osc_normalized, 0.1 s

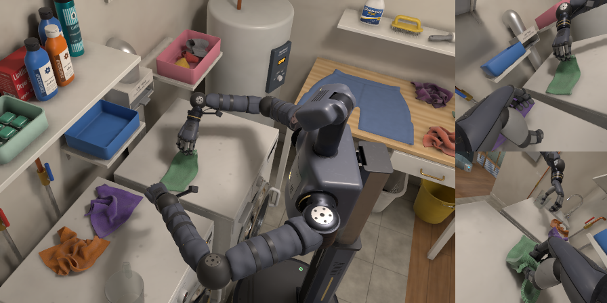R 513 -326 937, 3 14 -99, 24 96 14, 7, tips 16 38 122, 21 59 124, 4 62 124, -13 58 122, -28 60 109. L 572 -5 992, 0 -25 -97, -58 79 -20, 56, tips 15 -11 124, 21 -82 125, 4 -82 125, -13 -82 122, -28 -85 109. Base. Camera 344 933 2224, 1 -70 -71, -100 -7 6

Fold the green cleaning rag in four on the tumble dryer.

[0.018, 0.070, 0.043, -0.045, 0.014, 0.007, 1.00, 0.000, 0.000, 0.000, 0.000, 0.000, 0.000, 0.000, 0.000, 0.000, 0.000, 0.000, 0.000, 0.000, 0.000, 0.000, 0.000, 0.000, 0.000, 0.000, 0.000, 0.000, -0.16, 0.000, 0.000, 0.000, 0.000, 0.000, 0.000, 0.000, 0.000, 0.000, 0.000, 0.000, 0.000, 0.000, 0.000, 0.000, 0.000, 0.000, 0.000]
